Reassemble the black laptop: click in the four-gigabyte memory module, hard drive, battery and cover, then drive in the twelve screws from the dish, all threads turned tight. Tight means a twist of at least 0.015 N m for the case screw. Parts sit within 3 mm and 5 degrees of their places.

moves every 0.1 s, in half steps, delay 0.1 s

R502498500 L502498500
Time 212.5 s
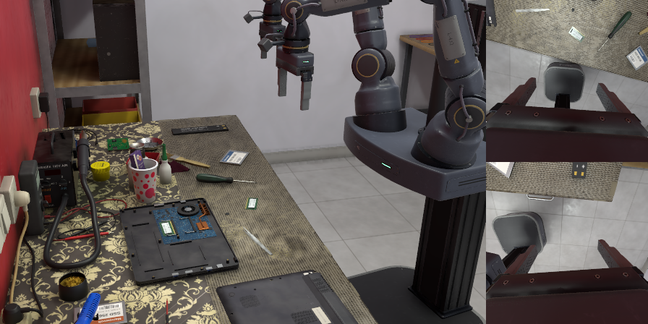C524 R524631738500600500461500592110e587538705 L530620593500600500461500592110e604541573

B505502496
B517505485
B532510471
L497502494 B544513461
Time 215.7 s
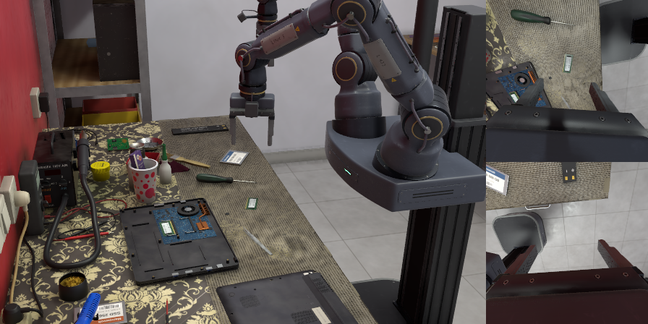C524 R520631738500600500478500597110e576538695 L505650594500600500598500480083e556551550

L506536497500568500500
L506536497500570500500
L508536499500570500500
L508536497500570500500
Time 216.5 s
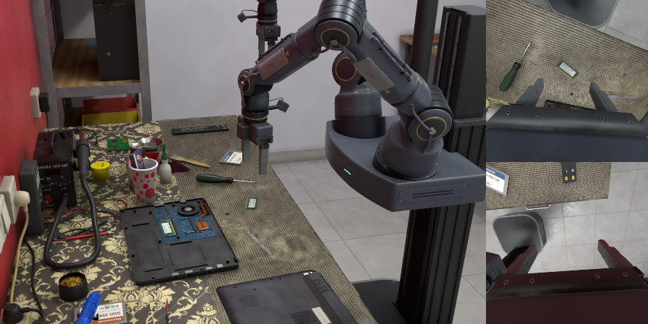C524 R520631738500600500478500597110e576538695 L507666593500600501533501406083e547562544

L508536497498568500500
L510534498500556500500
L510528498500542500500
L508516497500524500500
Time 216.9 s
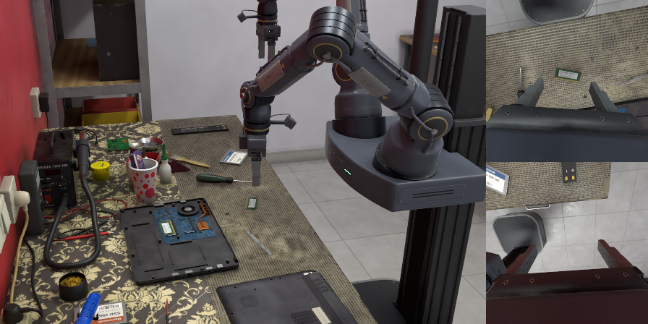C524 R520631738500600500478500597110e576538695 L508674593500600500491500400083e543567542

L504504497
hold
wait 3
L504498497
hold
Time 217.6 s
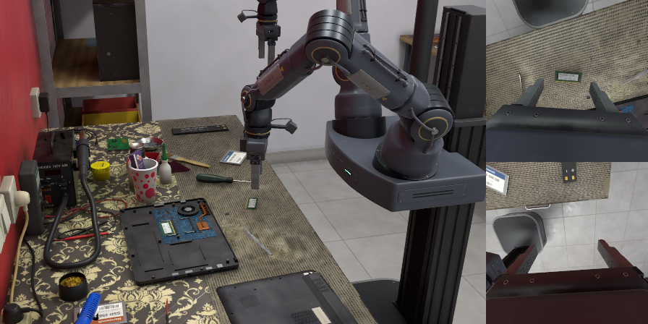C524 R520631738500600500478500597110e576538695 L509674593500600500488500401083e543568542

L504498497
hold
hold
L500526498
L497552496
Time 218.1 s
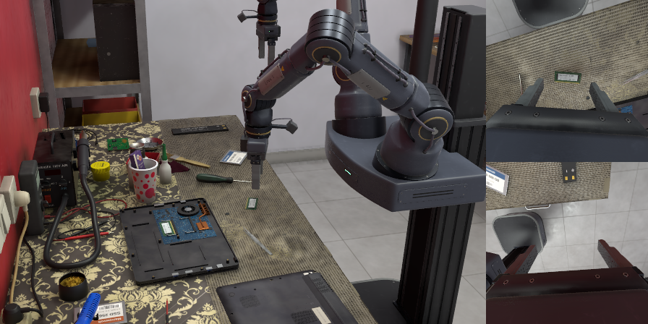C524 R520631738500600500478500597110e576538695 L509675592500600500488500401083e543567541

L497558494
L499548494
L501538496500498502500
L502526500
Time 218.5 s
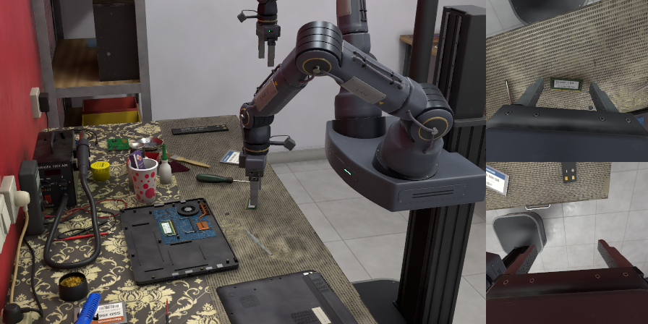C524 R520631738500600500478500597110e576538695 L508688592500600500489500401083e537575544

L502520500
L502518500
L502510498
hold
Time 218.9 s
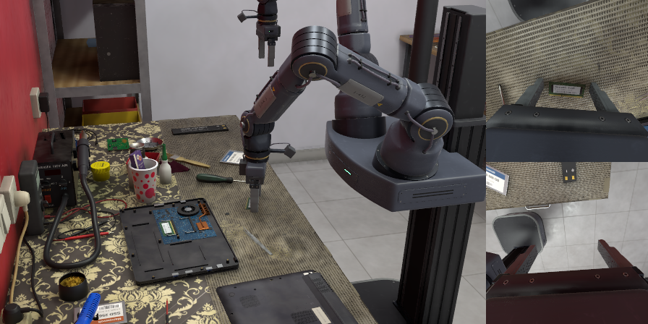C524 R520631738500600500478500597110e576538695 L508691592500600500489500401083e536577545

hold
hold
L502498500500500500496
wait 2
L502500498502500500496
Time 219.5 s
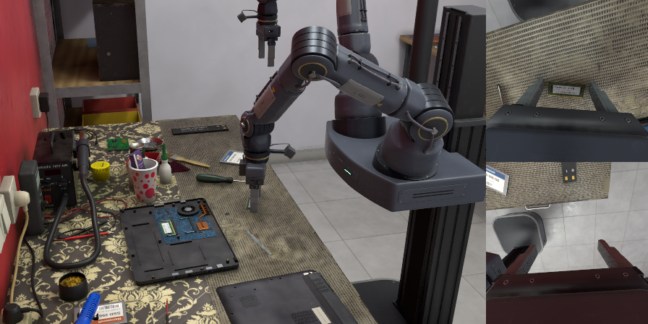C524 R520631738500600500478500597110e576538695 L508691592500600500489500401079e536577545

hold
L502500500500500500496
L502498500
L502498500500500500496
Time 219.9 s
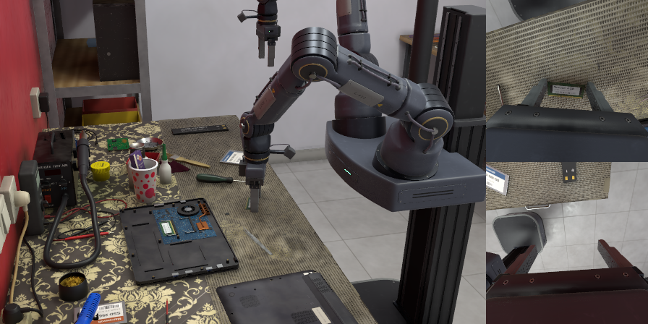C524 R520631738500600500478500597110e576538695 L508692592500600500489500401071e536577544

hold
L502498498500500502496
hold
L502498500500500500496
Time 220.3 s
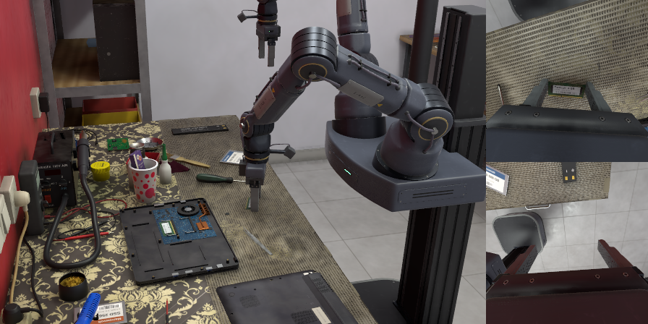C524 R520631738500600500478500597110e576538695 L508691592499600500489500401067e536577544

L502500500
hold
hold
hold
L495462495
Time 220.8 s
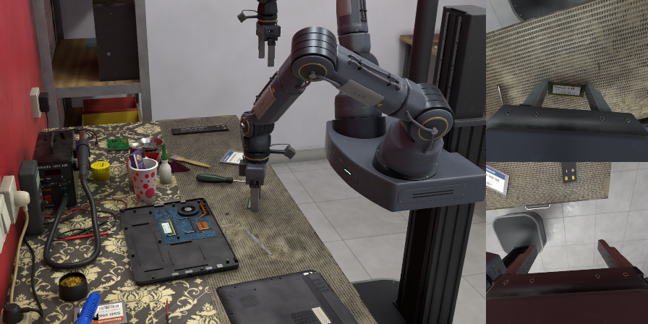C524 R520631738500600500478500597110e576538695 L508691592500600500489500401067e536577544

L490426489500496500500
L483426485502476498500
L479448481501452496500
L474474478501438496500
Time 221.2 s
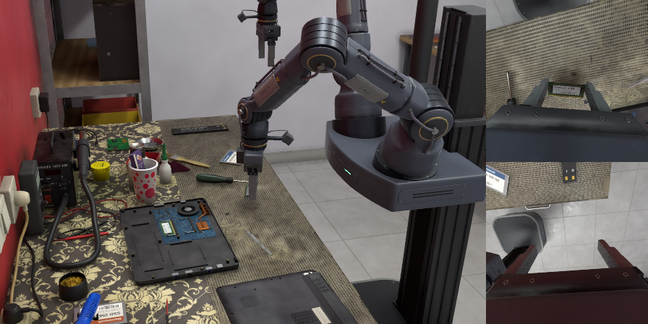C524 R520631738500600500478500597110e576538695 L505679589501600501502501400067e542570541

L474490478503432495500
L474498480503428495500
L474500480503426495500
L474500480503428495500
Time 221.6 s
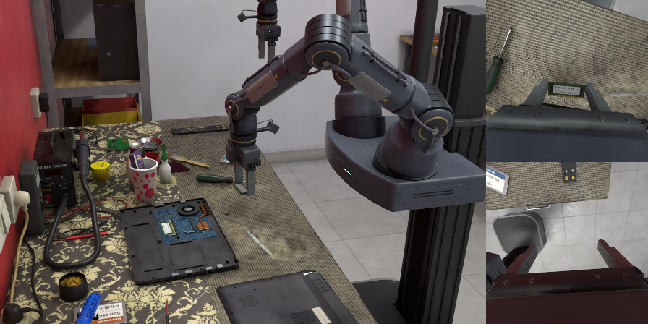C524 R520631738500600500478500597110e576538695 L499677585503600504551502414067e542570541

L474498478503430495500
L474498480504428497500
L474500480504428497500
L472498480504428499500
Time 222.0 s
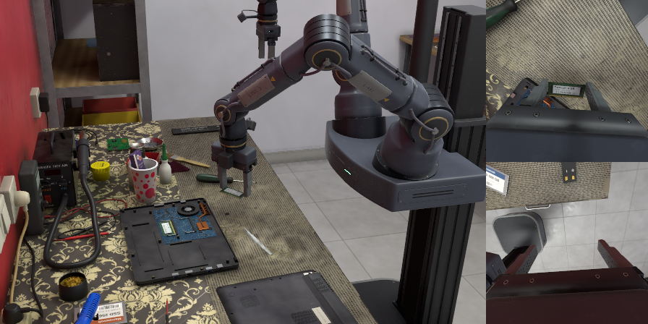C524 R520631738500600500478500597110e576538695 L494677581503600508585501447067e542570541

L472498480506430499500
L472498480506430501500
L470498479506428501500
L470498479504428501500
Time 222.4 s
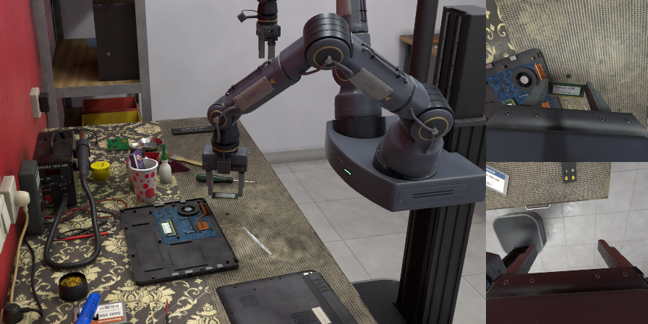C524 R520631738500600500478500597110e576538695 L486677577498599513600502505067e542569541

L472498478504428501500
L470498479506428501500
L470498479507430503500
L472498476505428503500
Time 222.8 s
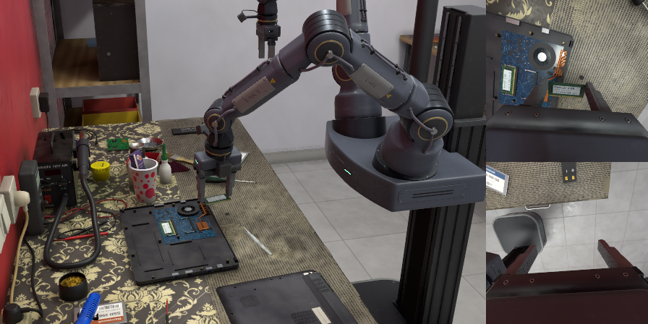C524 R520631738500600500478500597110e576538695 L479677572490599514583500556067e542568544

L472498476503428506500
L470498477501428506500
L471498474501428506500
L471498474501428506500
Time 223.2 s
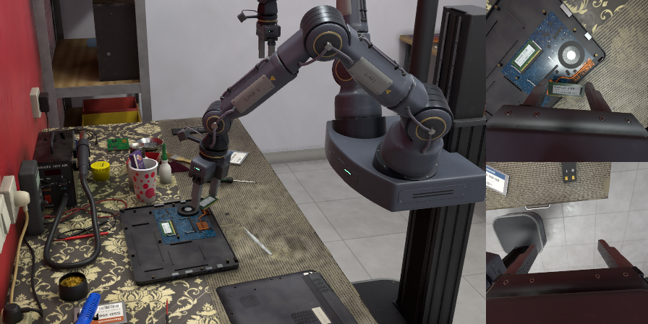C524 R520631738500600500478500597110e576538695 L473677567480598508542501591067e541566552

L471498474503428506500
L471500472503428506500
L468504469501430506500
L462516468501450504500
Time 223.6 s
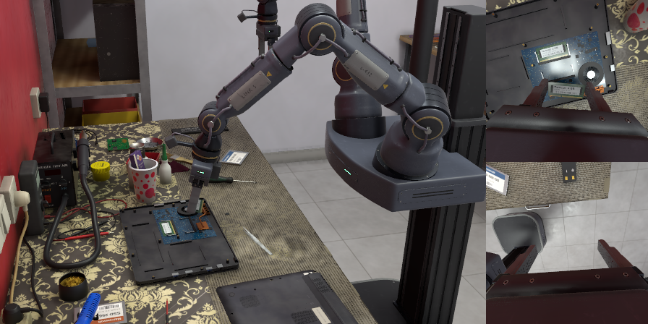C524 R520631738500600500478500597110e576538695 L466677561475597497489500599067e538568562

L460524466500472502500
L476518476500488502500
hold
L502498500
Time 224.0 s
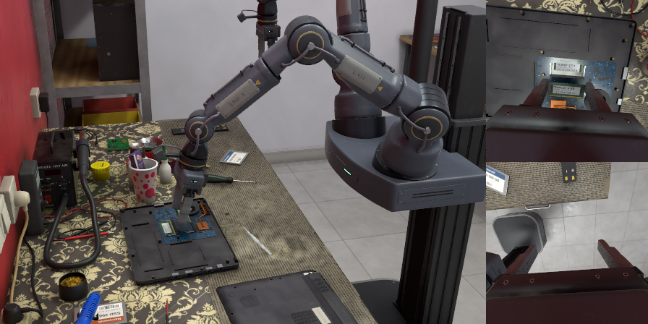C524 R520631738500600500477500597110e576538695 L459681556475596492470500595067e534573563

hold
L502502500
L504516501502500498500
L508526501
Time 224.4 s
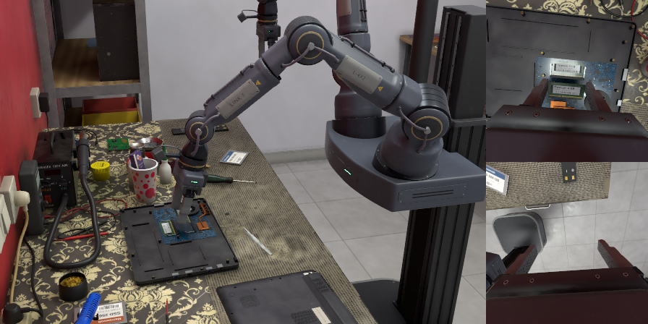C524 R520631738500600500478500597110e576538695 L459681556475596492470500595067e534574563

L508526501
L506516501
L508510501
L508504501
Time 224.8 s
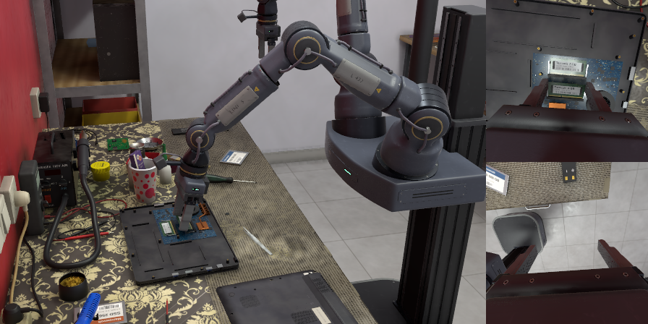C524 R520631738500600500478500597110e576538695 L460686557475597493470499595067e532576563

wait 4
L504500501
hold
hold
L504500501500500500510
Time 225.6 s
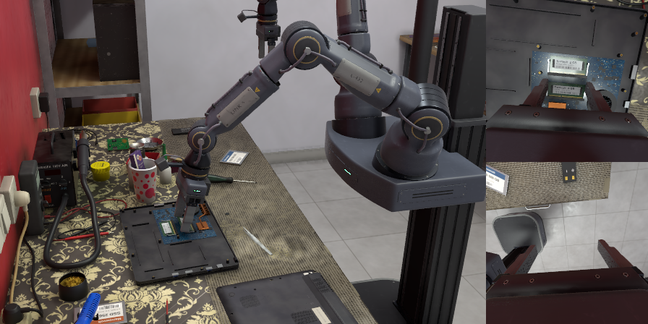C524 R520631738500600500478500597110e576538695 L461687557475597493470500595067e532576563

hold
hold
hold
hold
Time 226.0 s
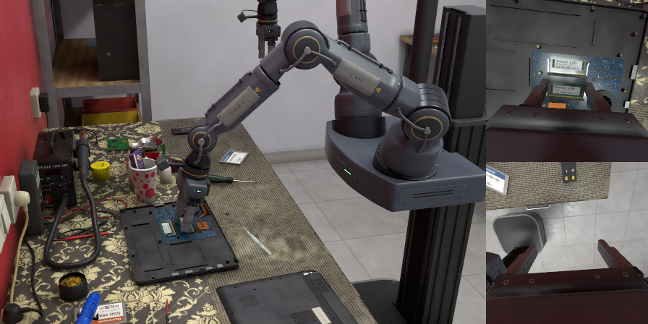C524 R520631738500600500478500597110e576538695 L461687557475597492470500595074e533576564

hold
L502498498
hold
hold
hold
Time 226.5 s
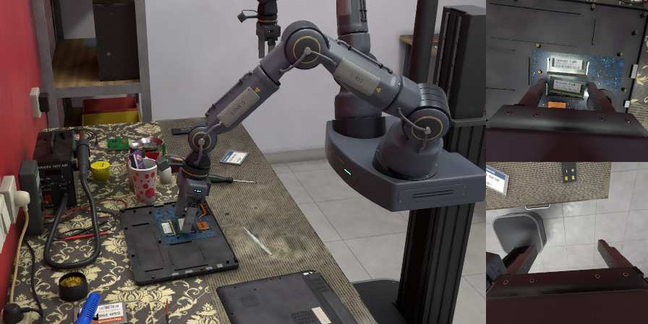C524 R520631738500600500478500597110e576538695 L461687557475597493470500595077e533576563

hold
hold
L502498498
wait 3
L504490499503500491500
L506484501505500483500
L508488501508500476500
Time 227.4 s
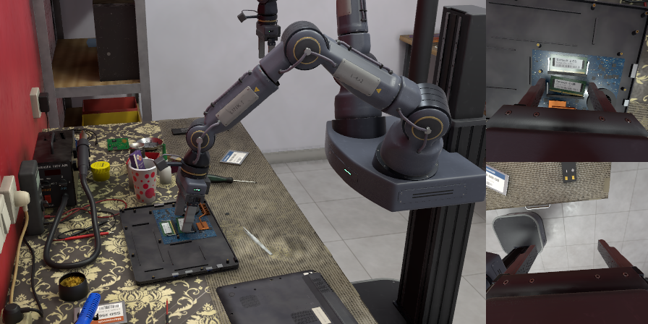C524 R520631738500600500478500597110e576538695 L461685557481598494470500595077e532577562

L511498502510500472500
L511498502508502474500
L508498501505500481500
L506498499503500491500
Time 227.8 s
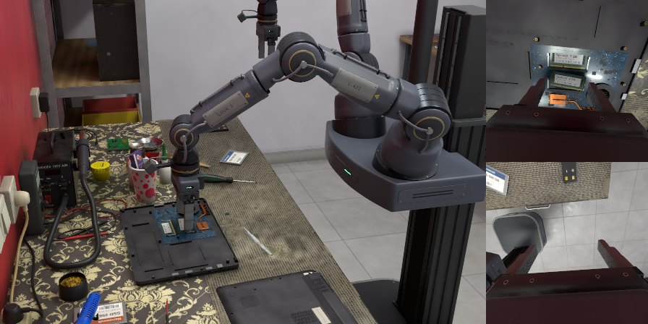C524 R520631738500600500478500597110e576538695 L463685558499600500470500596077e529583559

L504500499502500498500
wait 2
L502498498500500500460
L502498498500500500460
L502498500500500500460
L502498500
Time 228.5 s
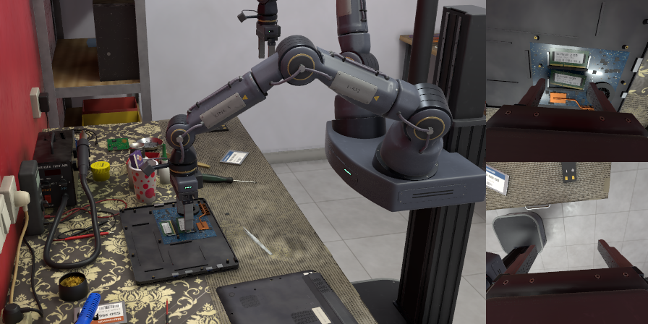C524 R520631738500600500478500597110e576538695 L463685558500600500471500596077e529584559

hold
L502498498500500500460
hold
hold
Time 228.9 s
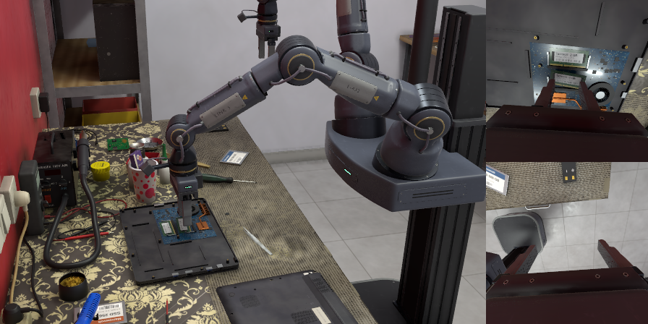C524 R520631738500600500478500597110e576538695 L463685558501600500471500596034e529584559

hold
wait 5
L502500500
L502506500
L502512498
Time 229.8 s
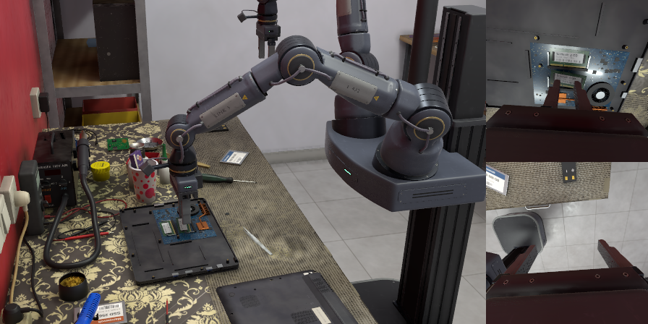C524 R520631738500600500478500597110e576538695 L463685558500600500471500596024e529584559

L504516497
L504516499
L502510500
hold
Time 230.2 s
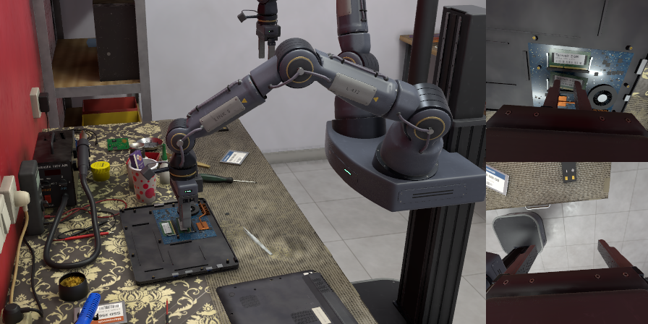C524 R520630738500600500478500597110e576538695 L463687557500600500470500596024e528585559

hold
L502486500500500500536
L502462500
L502448500
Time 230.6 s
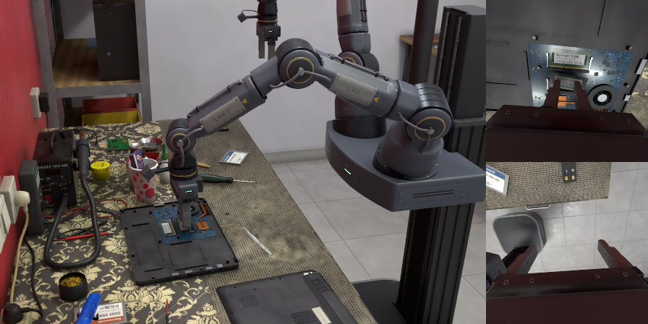C524 R520631738500600500478500597110e576538695 L463685557500600501470499596024e529583559

L504452499
L504472497
hold
hold
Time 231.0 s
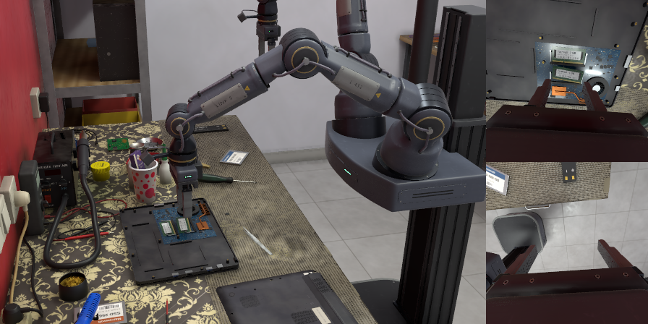C524 R520631738500600500478500597110e576538695 L463678558500600500471500596060e531580559

hold
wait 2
L500524498500500500528
L498546498
L500536498
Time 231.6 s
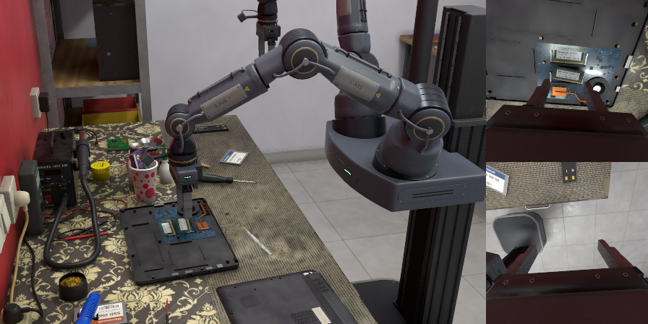C524 R520631738500600500478500597110e576538695 L463681557501600500471500596060e529583559

L500512498
hold
hold
hold
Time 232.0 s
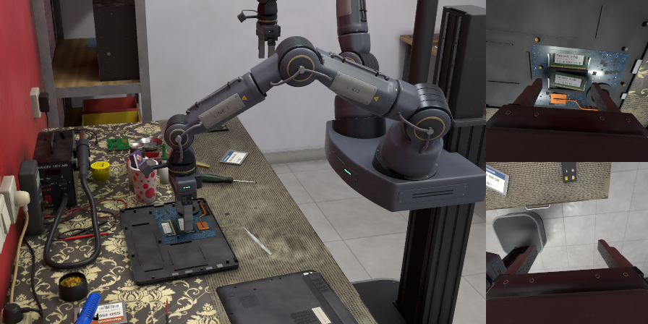C524 R520631738500600500478500597110e576538695 L463684557500600500470500596088e529584559

L502504500
L502510500
L502514498
L502512498
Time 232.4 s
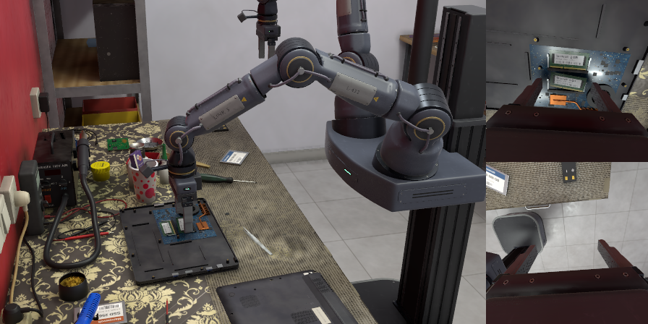C524 R520631738500600500478500597110e576538695 L462686557500600500470500596088e528585559

hold
hold
L504500499
hold
L504500499500500500480
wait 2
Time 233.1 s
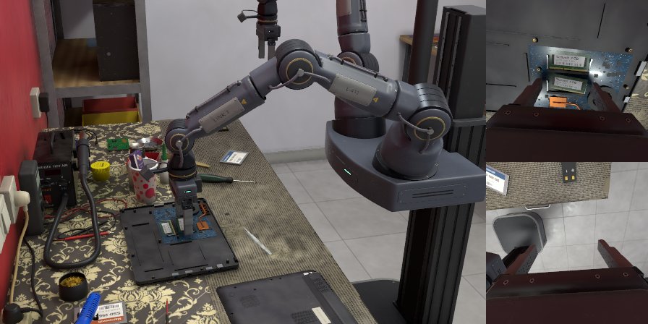C524 R520631738500600500478500597110e576538695 L462687557500600501470499595088e528586559

hold
hold
hold
hold
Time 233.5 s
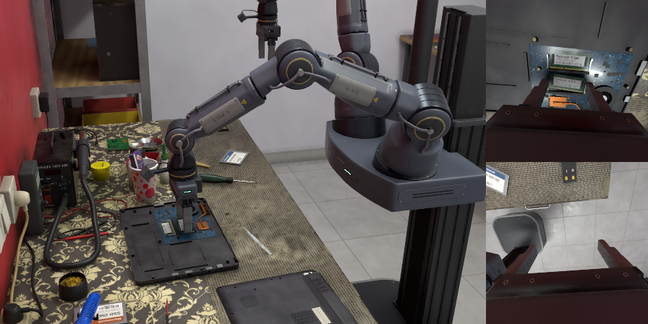C524 R520631738500600500478500597110e576538695 L463687557500600500470500595068e528586559

hold
L500500498500500500509
hold
L502500500
hold
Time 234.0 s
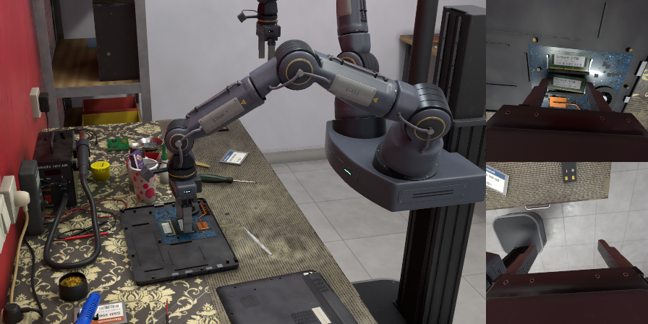C524 R520631738500600500478500597110e576538695 L462687557501600500470500595077e528586559

hold
hold
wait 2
L502488498
L502478498
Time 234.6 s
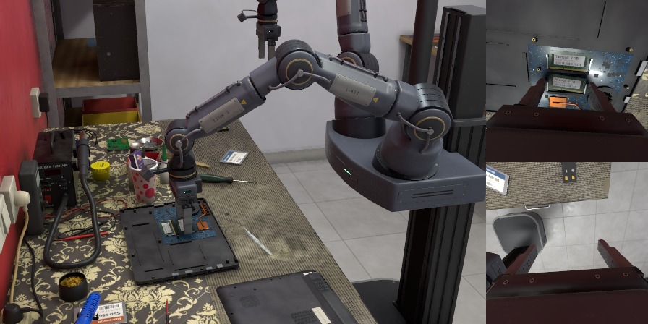C524 R520631738500600500478500597110e576538695 L463688557500600500470500596077e528586559

L502482500
hold
hold
hold
